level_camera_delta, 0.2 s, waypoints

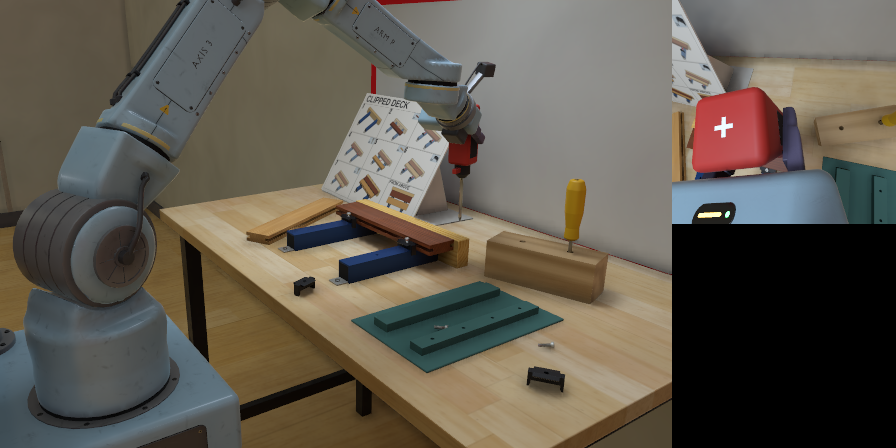R 254 184 1088, 54 56 63, 77 -1 -64, 41. Base. Camera 431, 0 31 95, 100 0 0

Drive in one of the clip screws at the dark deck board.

R459500532500500500491 B500500500
